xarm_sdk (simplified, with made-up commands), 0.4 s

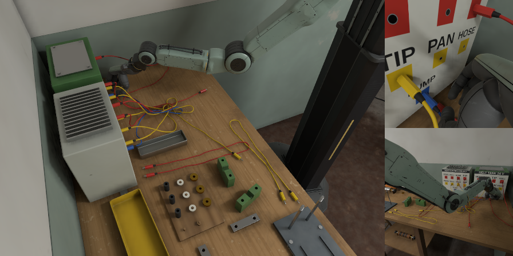R 842 -161 25, 32 26 -91, 63 -77 0, 6, tips 23 38 127, 24 76 131, 8 52 89, -14 49 80. Base. Camera 647 813 827, -10 -66 -74, -99 15 -1
arm.set_servo_cartesian([842.0, -160.6, 25.3, 179.8, -24.4, 39.3])
arm.set_gripper_position(47)
arm.move_thumb(22.9, 38.4, 127.5)
arm.move_index(23.7, 75.5, 130.8)
arm.move_middle(8.1, 52.3, 89.5)
arm.move_ring(-13.7, 48.6, 79.8)
base.move(0.0, 0.0, 0.0)

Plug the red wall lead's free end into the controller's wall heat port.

arm.set_servo_cartesian([840.5, -160.5, -1.9, 180.0, -24.2, 39.3])
arm.set_gripper_position(56)
arm.move_thumb(22.3, 37.2, 129.1)
arm.move_index(23.6, 75.6, 130.7)
arm.move_middle(8.0, 52.5, 89.3)
arm.move_ring(-13.7, 48.6, 79.9)
base.move(0.1, 0.0, 0.0)
